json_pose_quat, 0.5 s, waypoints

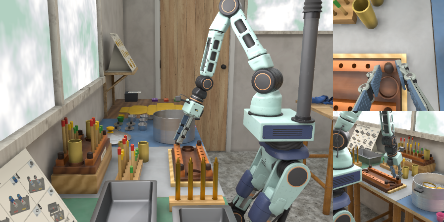R 405 -70 86, 41 11 -90, 26 -96 0, 35. Base. Camera 490 1442 541, -2 -98 -21, -100 2 0
{"arm": {"position": [0.405, -0.070, 0.086], "rotation": [0.029, -0.967, -0.129, -0.218], "gripper": 0.035}, "base": [0.000, 0.000, 0.000]}

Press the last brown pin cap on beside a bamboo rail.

{"arm": {"position": [0.404, -0.070, 0.087], "gripper": 0.013}}
